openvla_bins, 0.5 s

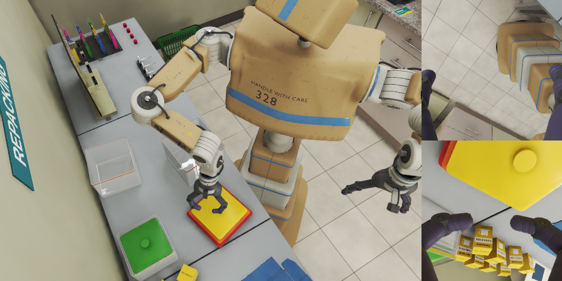R -15 247 1037, -5 82 57, 98 16 -15, 38, tips 0 -28 130, 0 27 130. L 440 161 803, 4 55 83, -93 -29 23, 126, tips 0 75 146, 0 -74 147. Base. Camera 1925, -4 -55 -83

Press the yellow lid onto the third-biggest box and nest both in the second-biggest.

161 129 158 134 134 134 77 128 128 128 128 128 128 129 128 128 128 128 128 255 128 128 128 128 128 128 128 128 128
